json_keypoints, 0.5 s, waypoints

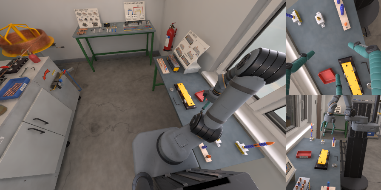R 271 -395 178, -8 -18 -98, -37 92 -14, 128. Base. Head -10 54. Camera 11 157 833, 58 -10 -81, -17 -99 0
{"arm": {"points": [280.1, -373.2, 295.5, 298.0, -463.1, 188.4, 243.1, -327.3, 167.4]}, "base": [0.0, 0.0, 0.000], "head": [-0.168, 0.942]}

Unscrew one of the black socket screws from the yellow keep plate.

{"arm": {"points": [281.7, -374.1, 295.5, 299.4, -464.0, 188.3, 244.6, -328.1, 167.5]}, "base": [132.6, 1.5, -0.004]}
